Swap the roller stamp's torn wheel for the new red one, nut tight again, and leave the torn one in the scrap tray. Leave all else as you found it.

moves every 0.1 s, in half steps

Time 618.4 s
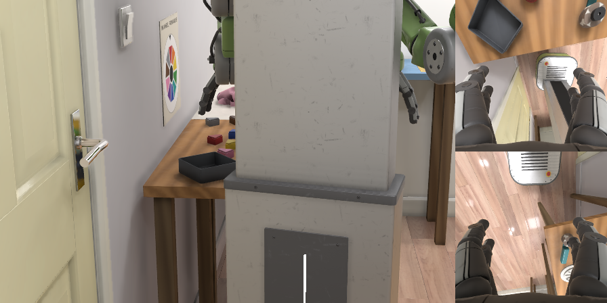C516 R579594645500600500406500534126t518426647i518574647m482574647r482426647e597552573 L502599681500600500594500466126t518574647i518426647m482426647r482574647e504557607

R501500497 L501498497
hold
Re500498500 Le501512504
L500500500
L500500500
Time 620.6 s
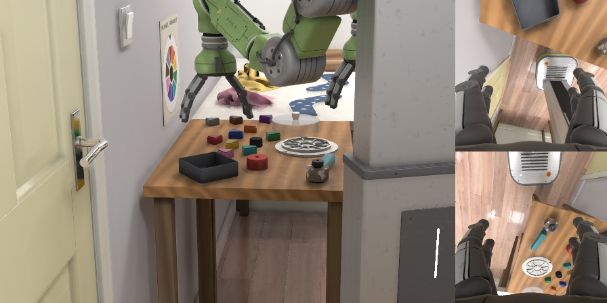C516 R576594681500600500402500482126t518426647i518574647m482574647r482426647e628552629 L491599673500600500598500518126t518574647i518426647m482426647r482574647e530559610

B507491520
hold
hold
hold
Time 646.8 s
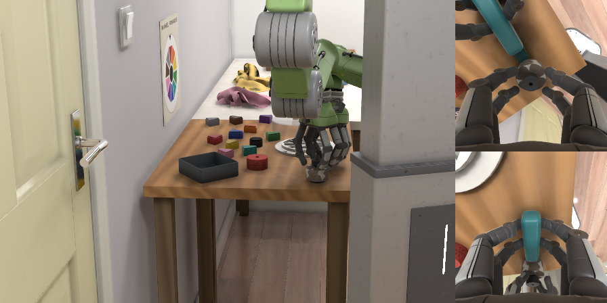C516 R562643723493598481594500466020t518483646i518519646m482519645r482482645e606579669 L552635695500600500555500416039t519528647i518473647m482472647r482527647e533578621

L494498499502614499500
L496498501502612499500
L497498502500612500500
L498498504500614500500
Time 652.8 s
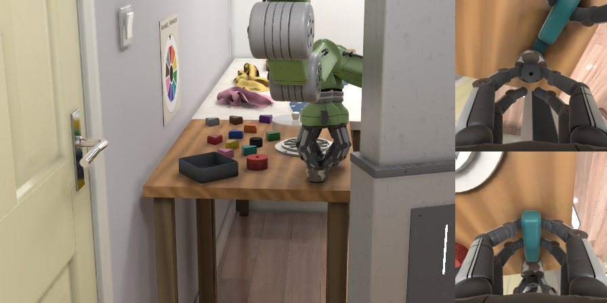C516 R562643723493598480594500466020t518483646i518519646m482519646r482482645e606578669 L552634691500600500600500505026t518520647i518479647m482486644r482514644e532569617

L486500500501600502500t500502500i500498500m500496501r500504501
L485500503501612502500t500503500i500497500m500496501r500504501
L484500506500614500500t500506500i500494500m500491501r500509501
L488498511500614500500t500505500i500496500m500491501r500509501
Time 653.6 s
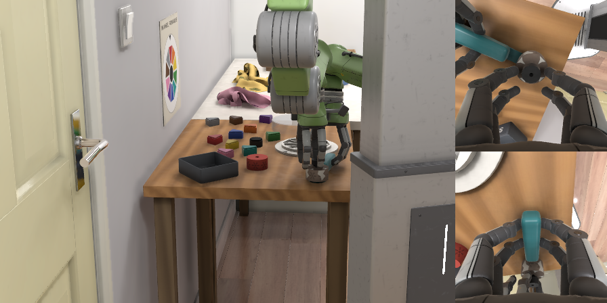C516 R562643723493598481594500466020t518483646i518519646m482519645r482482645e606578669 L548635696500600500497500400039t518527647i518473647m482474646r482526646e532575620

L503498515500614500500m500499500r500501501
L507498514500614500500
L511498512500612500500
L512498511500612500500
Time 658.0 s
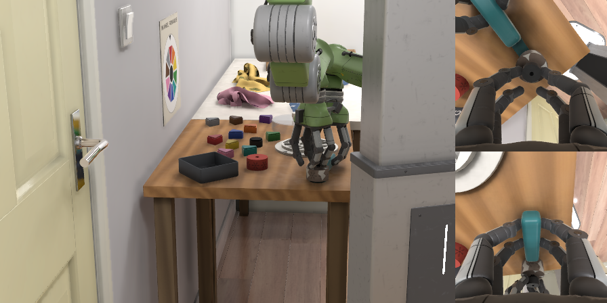C516 R562643723493598481594500466020t518482646i518519646m482519646r482482645e606577669 L549634693500600500556500417025t518521647i518480647m482481646r482517646e532569618

L514496486500386500500
L517496489500386500500t500497499i500503499m500501499r500499499
L517498493500386500500t500496499i500505499m500503499r500498499
L518498498500386500500m500503499r500497499
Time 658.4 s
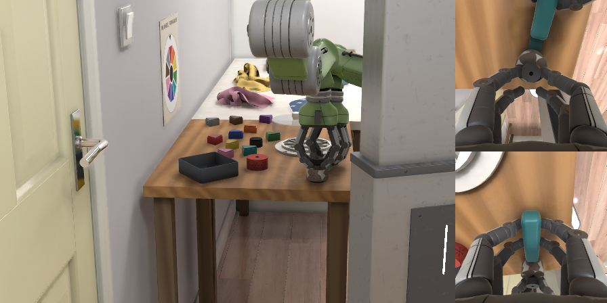C516 R562643723493598480594500466020t518482646i518519646m482519645r482482645e606577669 L552634691500600500600500496024t518520646i518480647m482482645r482516646e532565617

L514496500500412500500t500495499i500508498m500504499r500496499
L509496499500456500500t500496499i500507498r500498499
L503498498t500497499i500505498m500500501
Lt500498500i500504499m500498501r500502501
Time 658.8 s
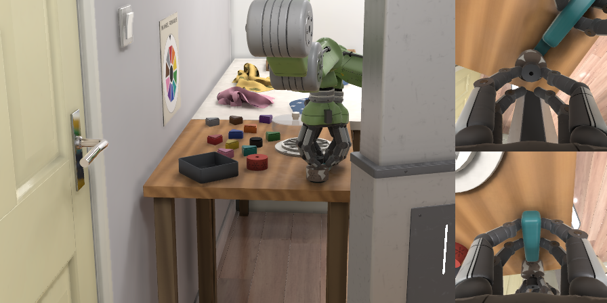C516 R562643723493598480594500466020t518482646i518519646m482519645r482482645e606577669 L554634691500600500597500526024t518520646i518480647m482484645r482513645e532563618

Lr500503501
L499492498t500499500i500503499m500498500r500503501
L501480497m500498500e499504498
Re499500503 L492474503500506500500i500502499e500512500
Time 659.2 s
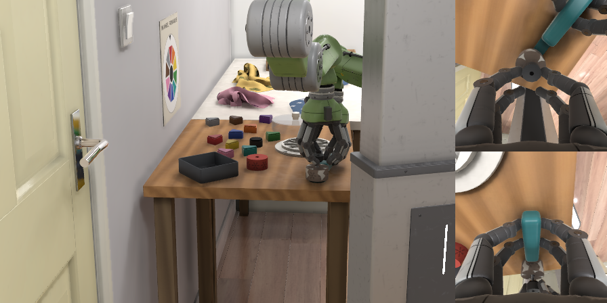C516 R562643723493598481594500466020t518483646i518519646m482519645r482482645e606578669 L553631691500600500597500525025t518521647i518480647m482482646r482516646e532563617

L476480511500514500500
L457488522500524500500r500501500
L442496529500534500500
L436502534500538500500m500499501
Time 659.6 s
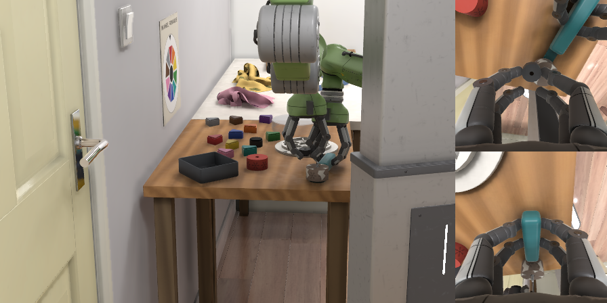C516 R562643723493598481594500466020t518483646i518519646m482519645r482482645e606578669 L543629697501600500600499505025t518521647i518480646m482482646r482517646e532565620

L434504535501540502500
Rt500533482i500454471m500453466r500546467 L439512531501538502500
L451530523501536502500
L468548514501528502500
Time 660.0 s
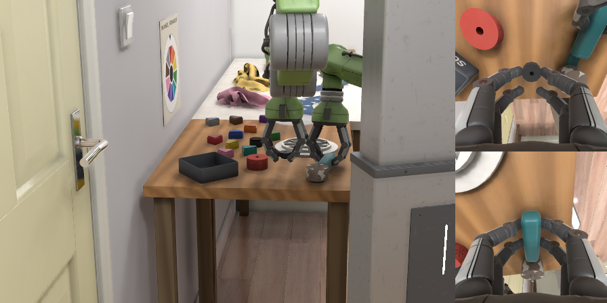C516 R562643723493598481594500466020t518482646i518519646m482519645r482482645e606578669 L531634703500600499598500479025t518521647i518480646m482480647r482517646e531568626

L484558506501516502500
L496552501503506501500
L502534499i499502500
L502516499t500499500i500501500
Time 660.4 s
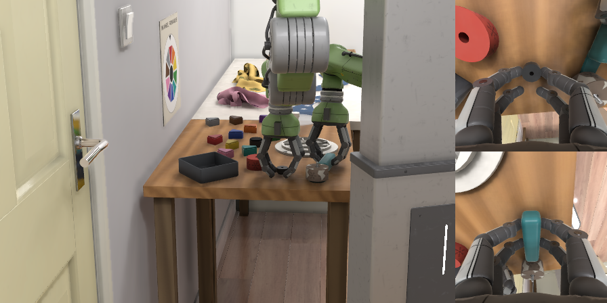C516 R562643723493598481594500466020t518482646i518519646m482519645r482482645e606578669 L530644704500600500597500474025t518521647i518479647m482480647r482517646e531572627

L502506499t500501500i500501500
Li500499500m500499500r500501500
Lt500502500i500498500m500498500r500502500
L501500497t500503500i500497500m500497500r500503500
Lt500504500i500496500m500496500r500504500
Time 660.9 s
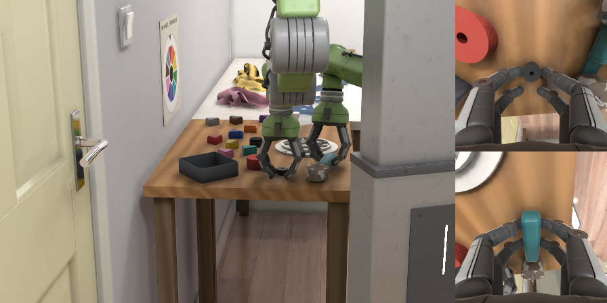C516 R562643723493598481594500466020t518482646i518519646m482519645r482482645e606578669 L530644704500600500597500474028t518522647i518478647m482480646r482518646e531573627

Lt500506500i500493500m500492500r500507500
Lt500506500i500492500m500492500r500507501
Li500493500m500492500
Lt500501499i500495500
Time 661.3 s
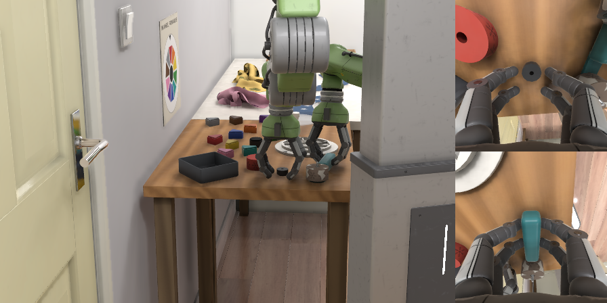C516 R562643723493598481594500466020t518482646i518519646m482519645r482482645e606578669 L530644704500600500597500474042t518529647i518471646m482472646r482525646e531573627

L502492499t500498499r500502500
L502480499t500498500i500501500m500499500
L503460498i500504500m500502500
L505440497m500503500
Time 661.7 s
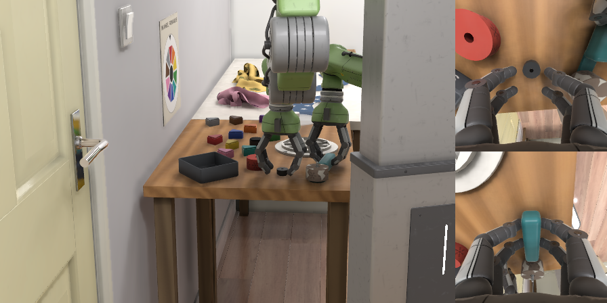C516 R562643723493598480594500466020t518482646i518519646m482519645r482482645e606578669 L530640704500600500597500474041t518527646i518470646m482470646r482527646e531571626

L522436490t500507500i500495500m500496500r500508500
L547450480t500509500i500492500m500493500r500510500
L570470472r500508500
L587486468i500496500
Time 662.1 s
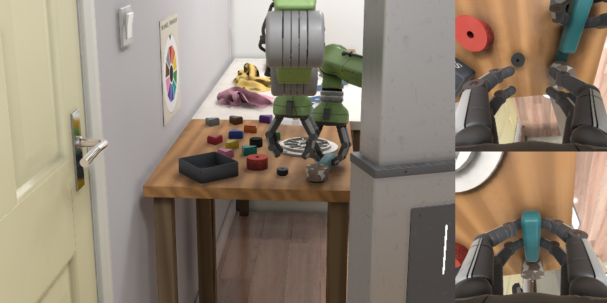C516 R562643723493598480594500466020t518482646i518519646m482519645r482482645e606578669 L539630700500600501597500474054t518535647i518465646m482465646r482535646e532567623

L579494471
L558498478
L532500486
L513500494
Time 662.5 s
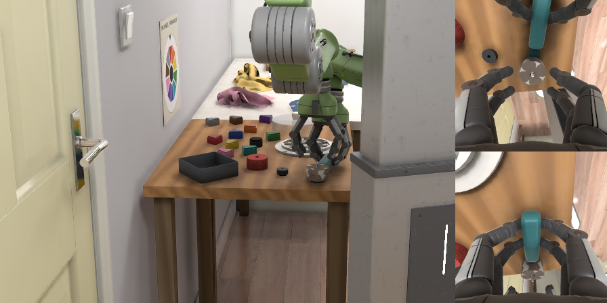C516 R562643723493598480594500466020t518482646i518519646m482519645r482482645e606578669 L552629696500600501597501474056t518536647i518464646m482464646r482536646e533566621

hold
L501498497
hold
hold
L502508499500492500500i500501500r500499500
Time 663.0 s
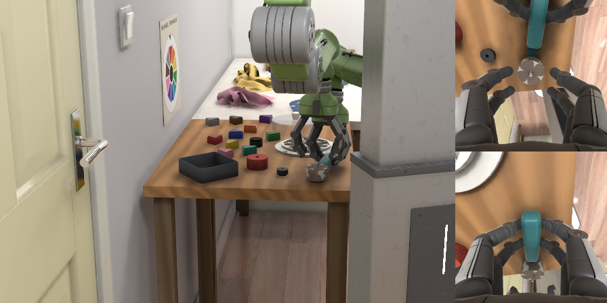C516 R562643723493598481594500466020t518482646i518519646m482519645r482482645e606578669 L552629695500600500597500474056t518536647i518464646m482464646r482536646e533565620

Re499496503 L502518499500484500500e501520502
Re499494503 L499522498500474500500e501528502
L499522498500466500500
L501524497500462500500t500499500
